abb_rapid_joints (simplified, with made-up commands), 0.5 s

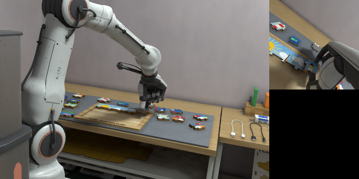R joints 22 8 109 20 36 -51, 632 -151 36, 2 3 -100, 100 -1 1, 23, tips 24 36 155, 24 98 157, 9 64 89, -14 61 80, -31 59 72. Torso joints 310. Base. Camera -592 -445 434, 93 27 -24, 29 -95 8
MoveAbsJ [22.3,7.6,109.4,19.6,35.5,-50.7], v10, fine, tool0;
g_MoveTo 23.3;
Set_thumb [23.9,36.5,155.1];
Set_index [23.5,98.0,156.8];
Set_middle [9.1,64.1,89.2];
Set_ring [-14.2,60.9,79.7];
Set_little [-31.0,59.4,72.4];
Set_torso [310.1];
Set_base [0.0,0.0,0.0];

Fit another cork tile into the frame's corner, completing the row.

MoveAbsJ [22.3,8.2,109.6,20.5,34.7,-51.3], v20, fine, tool0;
g_MoveTo 7.9;
Set_thumb [24.8,50.3,149.9];
Set_index [25.5,84.9,151.3];
Set_middle [9.1,64.1,89.1];
Set_ring [-14.6,60.6,79.8];
Set_little [-30.2,59.0,72.9];
Set_base [0.0,-0.1,0.0];
